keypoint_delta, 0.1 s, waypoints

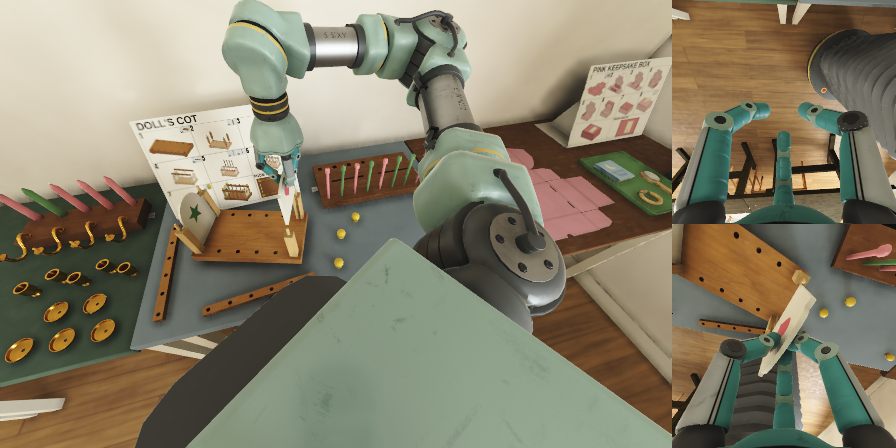R -110 345 368, -3 100 0, 100 3 -4, 1, tips 0 -12 146, 5 4 146, -6 4 145. L -483 282 -118, 0 100 0, 70 0 72, 38, tips 0 27 147, 23 -14 147, -23 -13 147. Base. Head -46 54. Camera 607, 0 81 58, 100 0 0

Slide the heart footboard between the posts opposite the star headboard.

R499511499496500501506500501t500517491i482488486m517488486 L500500500496500497502500503t500500500i500500500m500500500 B500500500 E504500
